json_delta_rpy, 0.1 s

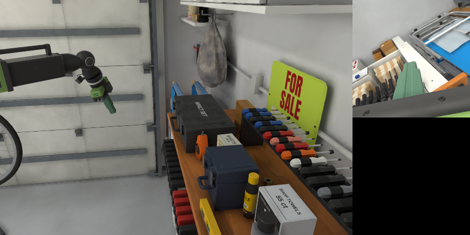R 527 -606 113, 24 -29 -93, 94 -17 30, 0. Camera -609 -743 565, 91 -12 -40, -13 -99 -1

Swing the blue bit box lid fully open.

{"arm": {"position": {"x": -19.1, "y": -15.2, "z": 3.3}, "rotation": {"roll": 0.4, "pitch": -2.5, "yaw": -6.6}}}
